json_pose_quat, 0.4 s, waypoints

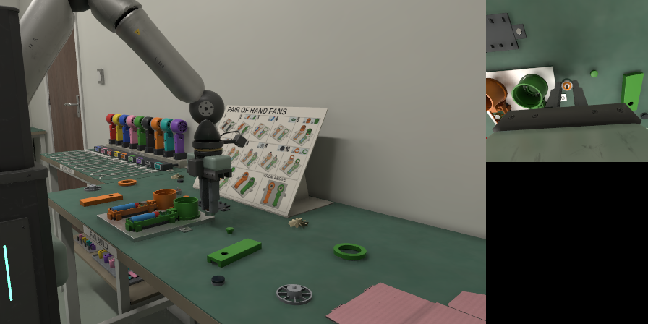R -142 -410 50, 0 0 -100, -100 0 0, 21. Base. Camera -834 82 304, 75 -64 -18, -65 -76 -1
{"arm": {"position": [-0.142, -0.410, 0.050], "rotation": [0.002, 0.705, -0.709, 0.000], "gripper": 0.021}, "base": [0.000, 0.000, 0.000]}

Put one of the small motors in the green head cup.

{"arm": {"position": [-0.076, -0.400, 0.101], "rotation": [0.000, 0.711, -0.703, 0.000], "gripper": 0.000}, "base": [-0.001, 0.000, 0.000]}
